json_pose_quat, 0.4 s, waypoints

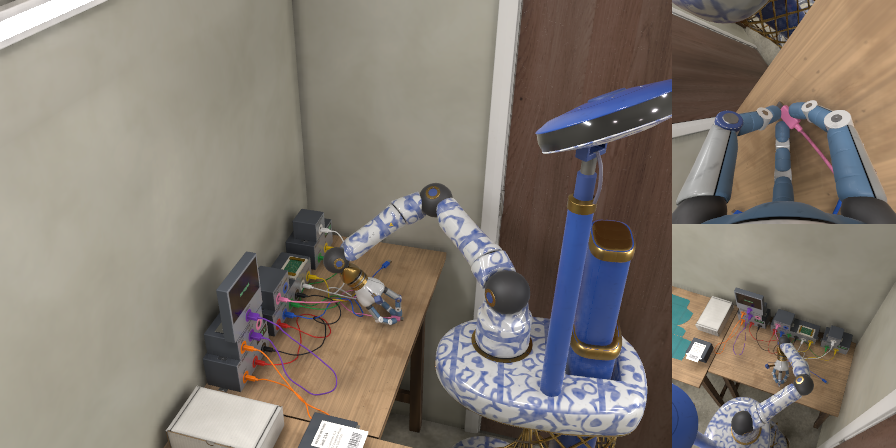R 364 -113 857, -65 -6 -75, 75 7 -66, 13, tips 0 -12 144, 15 7 146, -14 6 146. Base. Camera 140 1453 2189, 20 -82 -54, -98 -21 -4
{"arm": {"position": [0.364, -0.113, 0.857], "rotation": [0.238, -0.630, -0.693, 0.257], "gripper": 0.013, "thumb": [0.000, -0.012, 0.144], "index": [0.015, 0.007, 0.146], "middle": [-0.014, 0.006, 0.146]}, "base": [0.000, 0.000, 0.000]}

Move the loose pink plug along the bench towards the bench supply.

{"arm": {"position": [0.368, -0.110, 0.888], "rotation": [0.239, -0.633, -0.691, 0.256], "gripper": 0.000, "thumb": [0.000, -0.013, 0.144], "index": [0.009, 0.006, 0.144], "middle": [-0.008, 0.004, 0.144]}}
